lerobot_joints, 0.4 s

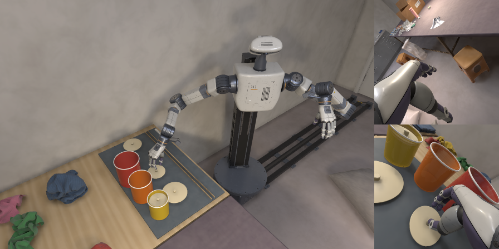R joints -29 55 32 100 34 -58 42, 412 -649 87, 10 -5 -99, 71 -69 11, 27, tips 15 26 125, 23 68 125, 6 68 125, -10 40 66, -21 39 60. L joints 55 53 -23 135 64 -113 53, 440 251 342, 0 0 -100, -100 0 0, 96, tips 15 12 123, 21 -106 124, 4 -106 125, -13 -107 122, -28 -104 102. Torso joints 681. Base. Camera 1499 -494 1253, -78 2 -62, 4 100 -2
{"right_j1.pos": -29.0, "right_j2.pos": 55.1, "right_j3.pos": 32.1, "right_j4.pos": 100.2, "right_j5.pos": 33.8, "right_j6.pos": -58.2, "right_j7.pos": 42.5, "right_grip.pos": 28, "right_thumb_x.pos": 15.1, "right_thumb_y.pos": 25.9, "right_thumb_z.pos": 124.7, "right_index_x.pos": 23.5, "right_index_y.pos": 68.0, "right_index_z.pos": 125.0, "right_middle_x.pos": 6.0, "right_middle_y.pos": 67.7, "right_middle_z.pos": 125.4, "right_ring_x.pos": -9.8, "right_ring_y.pos": 40.3, "right_ring_z.pos": 65.8, "right_little_x.pos": -21.5, "right_little_y.pos": 38.8, "right_little_z.pos": 59.5, "left_j1.pos": 55.2, "left_j2.pos": 53.3, "left_j3.pos": -23.2, "left_j4.pos": 135.2, "left_j5.pos": 63.5, "left_j6.pos": -113.1, "left_j7.pos": 53.1, "left_grip.pos": 100, "left_thumb_x.pos": 15.0, "left_thumb_y.pos": 12.0, "left_thumb_z.pos": 123.1, "left_index_x.pos": 21.1, "left_index_y.pos": -105.7, "left_index_z.pos": 124.2, "left_middle_x.pos": 4.0, "left_middle_y.pos": -106.2, "left_middle_z.pos": 125.3, "left_ring_x.pos": -12.6, "left_ring_y.pos": -106.9, "left_ring_z.pos": 121.5, "left_little_x.pos": -28.2, "left_little_y.pos": -104.4, "left_little_z.pos": 102.2, "t1.pos": 680.9, "forward.pos": 0.0, "left.pos": 0.0, "turn_left.pos": 0.0}

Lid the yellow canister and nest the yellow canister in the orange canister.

{"right_j1.pos": -28.8, "right_j2.pos": 52.1, "right_j3.pos": 29.2, "right_j4.pos": 95.8, "right_j5.pos": 30.5, "right_j6.pos": -53.2, "right_j7.pos": 41.3, "right_grip.pos": 28, "right_thumb_x.pos": 15.2, "right_thumb_y.pos": 25.9, "right_thumb_z.pos": 124.7, "right_index_x.pos": 23.5, "right_index_y.pos": 68.0, "right_index_z.pos": 125.0, "right_middle_x.pos": 6.0, "right_middle_y.pos": 67.6, "right_middle_z.pos": 125.5, "right_ring_x.pos": -9.8, "right_ring_y.pos": 40.5, "right_ring_z.pos": 65.8, "right_little_x.pos": -21.3, "right_little_y.pos": 38.7, "right_little_z.pos": 59.5, "left_j1.pos": 55.2, "left_j2.pos": 53.3, "left_j3.pos": -23.2, "left_j4.pos": 135.2, "left_j5.pos": 63.5, "left_j6.pos": -113.1, "left_j7.pos": 53.1, "left_grip.pos": 100, "left_thumb_x.pos": 15.0, "left_thumb_y.pos": 12.0, "left_thumb_z.pos": 123.1, "left_index_x.pos": 21.1, "left_index_y.pos": -105.7, "left_index_z.pos": 124.2, "left_middle_x.pos": 4.0, "left_middle_y.pos": -106.2, "left_middle_z.pos": 125.3, "left_ring_x.pos": -12.6, "left_ring_y.pos": -106.9, "left_ring_z.pos": 121.5, "left_little_x.pos": -28.2, "left_little_y.pos": -104.4, "left_little_z.pos": 102.2, "t1.pos": 680.9, "forward.pos": 0.0, "left.pos": 0.0, "turn_left.pos": 0.0}
